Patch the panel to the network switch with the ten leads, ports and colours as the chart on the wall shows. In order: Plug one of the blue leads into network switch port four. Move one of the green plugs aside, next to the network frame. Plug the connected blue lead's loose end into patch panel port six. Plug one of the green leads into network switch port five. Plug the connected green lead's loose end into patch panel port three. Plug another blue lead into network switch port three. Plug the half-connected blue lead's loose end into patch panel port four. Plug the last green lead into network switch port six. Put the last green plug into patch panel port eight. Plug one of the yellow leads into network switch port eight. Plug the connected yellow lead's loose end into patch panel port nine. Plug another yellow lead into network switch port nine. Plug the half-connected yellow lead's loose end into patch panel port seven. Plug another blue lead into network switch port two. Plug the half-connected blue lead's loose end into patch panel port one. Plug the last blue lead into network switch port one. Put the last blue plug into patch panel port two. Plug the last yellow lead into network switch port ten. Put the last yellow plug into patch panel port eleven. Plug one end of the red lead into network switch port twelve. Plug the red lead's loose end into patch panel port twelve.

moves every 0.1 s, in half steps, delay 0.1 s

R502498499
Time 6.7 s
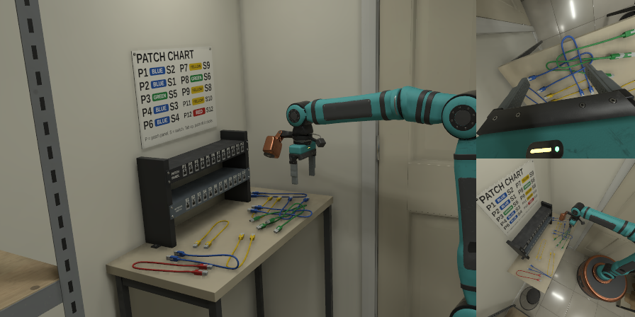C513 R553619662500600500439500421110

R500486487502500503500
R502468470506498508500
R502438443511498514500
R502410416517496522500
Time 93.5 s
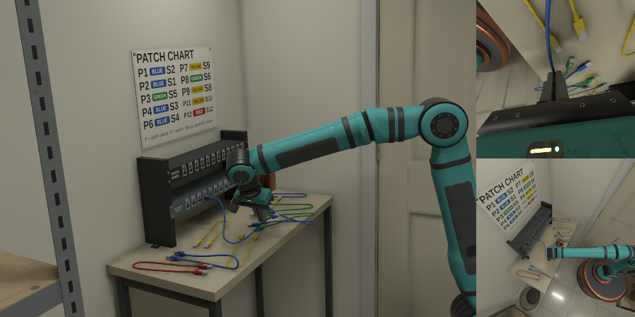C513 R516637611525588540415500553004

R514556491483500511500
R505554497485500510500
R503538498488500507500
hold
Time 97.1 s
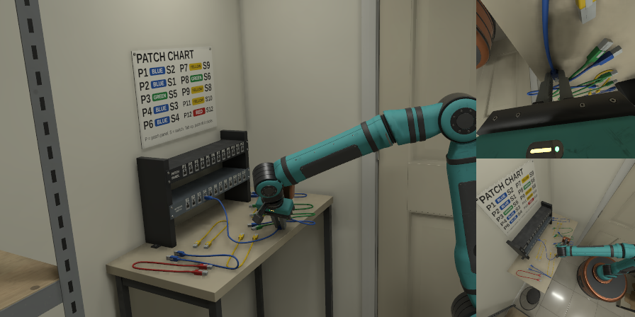C513 R528647624518584552411491546013

hold
R502474499
R501448502500496500500
R496414509500484500500
R490390521499466498500
R482372536501442497500
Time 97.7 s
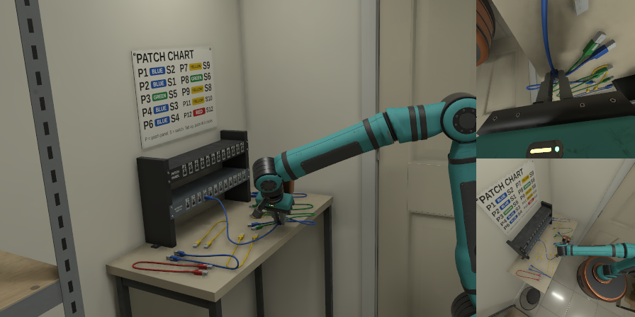C513 R528639625516584552409492542013

R476362550502420495500
R470358556503404495500
R466356563503396495500
R463358561504394498500
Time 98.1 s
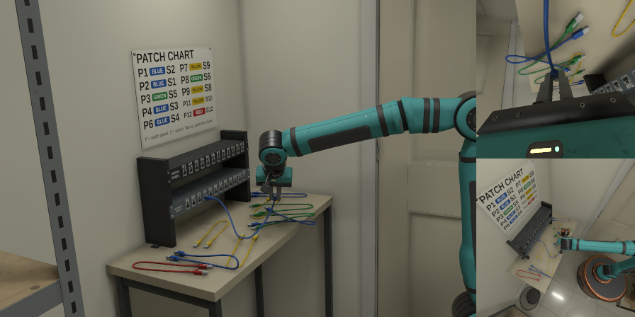C513 R523618632496584554400495501013

R458362560506396498500
R438378552506400499500
R413396545506406500500
R388426532506420501500
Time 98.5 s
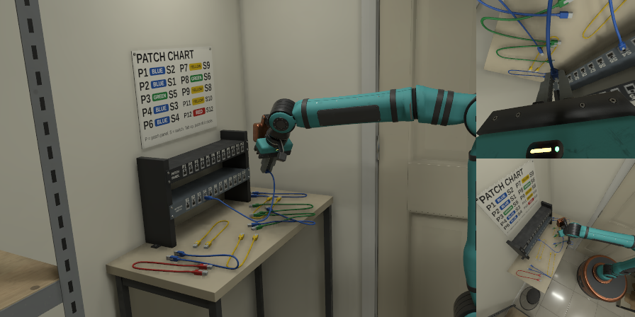C513 R516598641470584546415498448013

R373454518504434501500
R367476509504448501500
R368490501503456500500
R391508500501468502500
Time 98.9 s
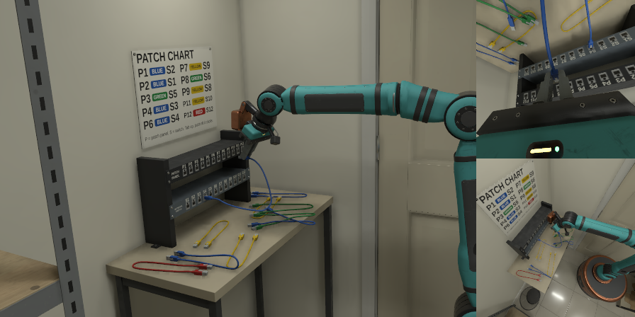C513 R496590644456583535438500421013

R420522500501480502500
R454522500
R478512500
hold
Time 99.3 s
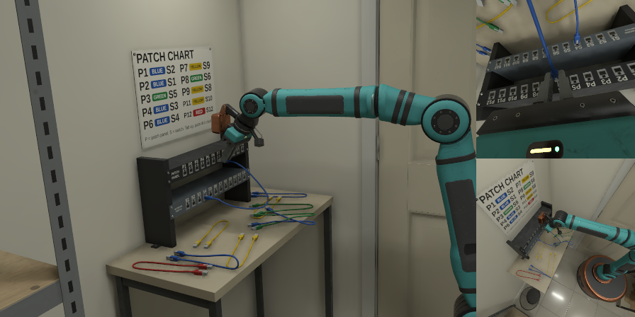C513 R484593644452582530447500415013

hold
hold
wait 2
R498496501499498498500
R495494503
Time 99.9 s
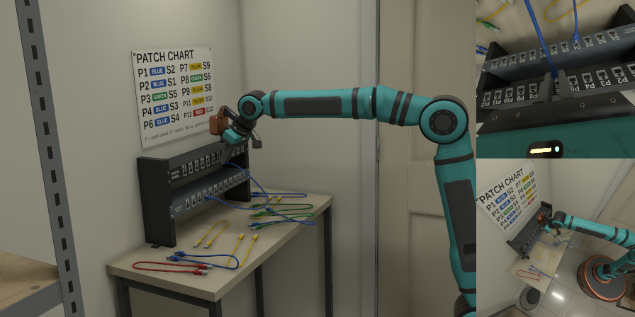C513 R483594644452582530448500415013

R491494505496498498500
R490496506
R491496508
R489496509
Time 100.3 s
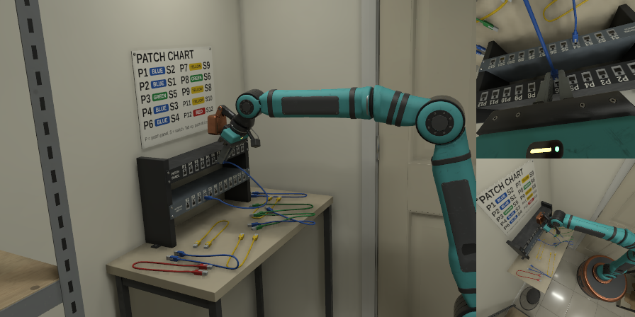C513 R481593645452583528449499414013

R489496509
R488498507
R490498506
hold
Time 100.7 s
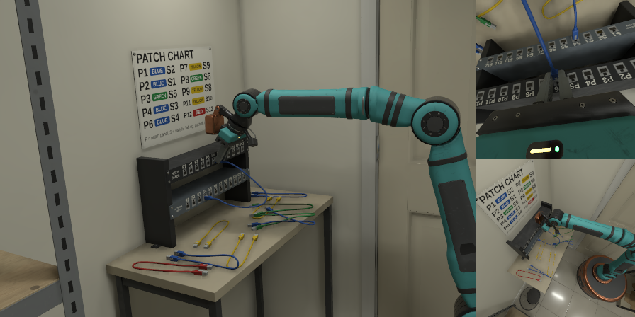C513 R479593646453584528449499414013

hold
hold
R493498504
R488498507
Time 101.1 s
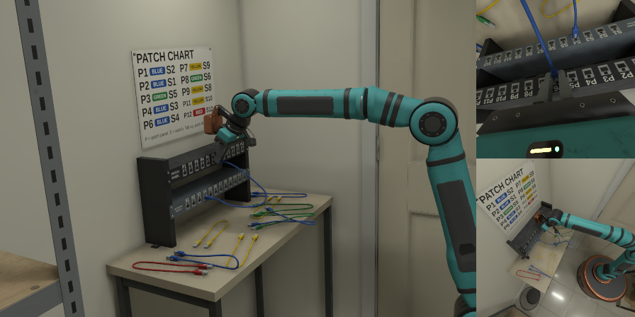C513 R479593647453584528449499414013

R485498509
R483498510
hold
hold
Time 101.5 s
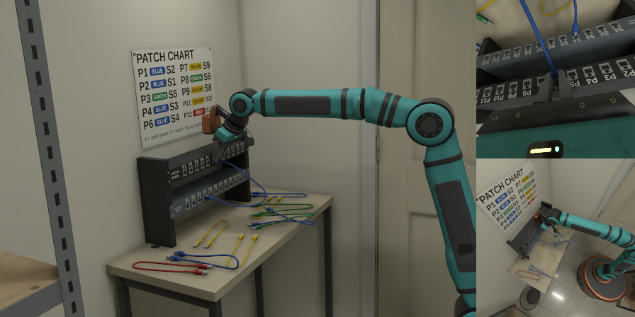C513 R477593648454584527449499414013

R495498503
R500498500
R503498498
R505498497
hold
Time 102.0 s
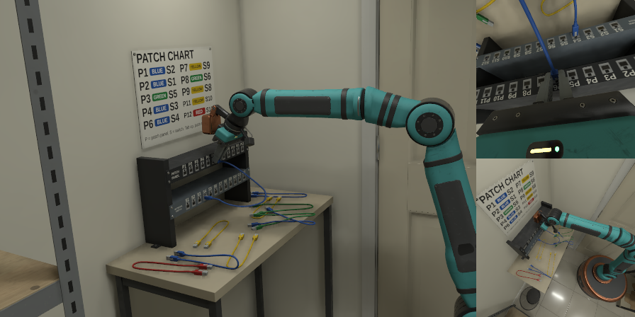C513 R477593648453584528449499414013

hold
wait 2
R505496497
hold
R502496499500500500500
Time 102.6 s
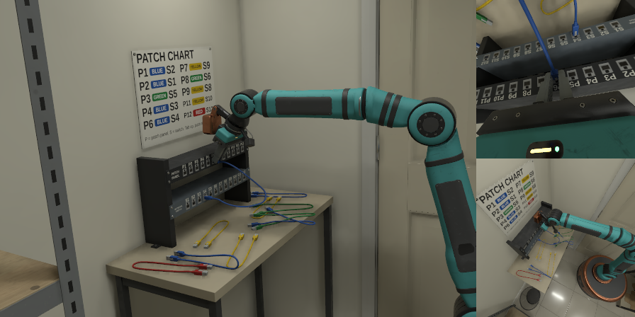C513 R477593647452583528448500414013

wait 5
R503496498500500500510
hold
hold
R503498501
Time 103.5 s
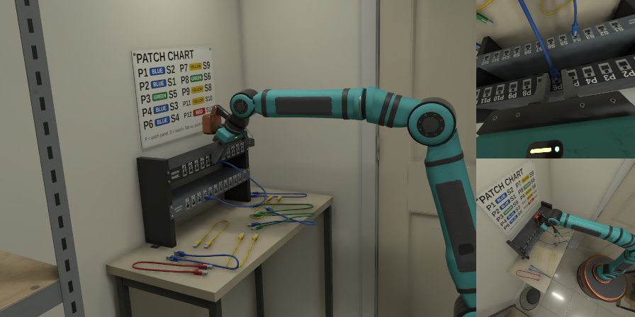C513 R477593647452583528448500414023

R506494499
R519474493
R540460490498494497491
R578470497492480484500
R613496514485464471500
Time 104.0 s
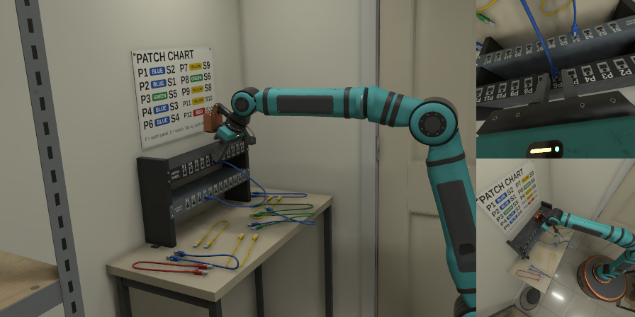C513 R481590646453584527450500414014

R639536535483450457500
R652566549481440449500
R659582555484434442500
R657592557487432441500
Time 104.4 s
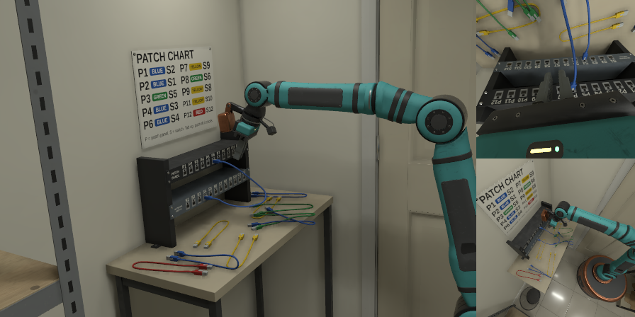C513 R501596651468594510474501404014

R645608552494438444500
R622626543496448452500
R583646529499466466500
R546652513
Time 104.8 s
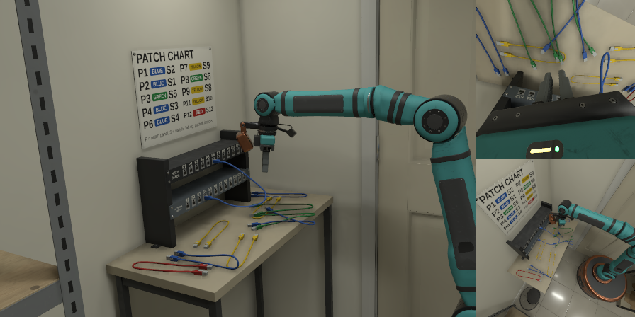C513 R523613659494600500506500400014

R520636504
R508604501
R504562498
hold
